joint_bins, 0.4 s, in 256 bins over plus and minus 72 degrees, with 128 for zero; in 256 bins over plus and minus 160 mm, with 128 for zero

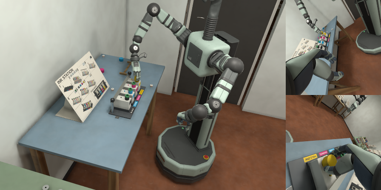R joints 134 22 0 111 -23 -21 -84, 451 -169 943, 0 0 -100, 23 97 0, 32, tips 12 16 104, 20 60 106, 5 62 105, -8 35 48. L joints 137 44 -15 72 -35 -73 -98, 454 429 1011, 0 0 -100, 0 100 0, 39, tips 13 -14 105, 20 -65 105, 5 -65 105, -8 -34 56. Torso joints 758. Base. Camera 1071 1144 1864, -37 -72 -59, -91 41 7

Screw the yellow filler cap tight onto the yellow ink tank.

137 122 137 157 158 193 200 52 128 132 126 128 126 127 128 127 127 128 129 127 128 128 128 128 128 128 128 121 128 128 128 128 128 128 128 128 128 128 128 128 127 128 128 128
